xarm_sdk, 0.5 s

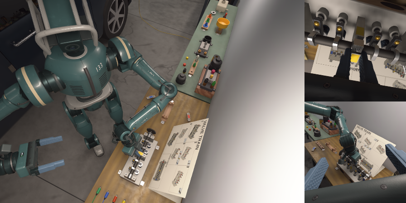R 380 -218 1251, 20 96 -18, 92 -12 38, 110. L 474 70 961, 36 23 -91, -54 84 0, 16. Base. Camera 687 -89 1903, -40 36 -84, 55 83 9
right.set_servo_cartesian([379.7, -217.8, 1251.1, 114.8, -65.3, 145.4])
right.set_gripper_position(850)
left.set_servo_cartesian([474.3, 70.2, 961.0, -179.8, 25.2, -147.0])
left.set_gripper_position(126)
base.move(0.0, 0.0, 0.0)

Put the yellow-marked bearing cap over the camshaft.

left.set_servo_cartesian([474.2, 70.2, 953.4, -179.8, 25.2, -147.0])
left.set_gripper_position(0)
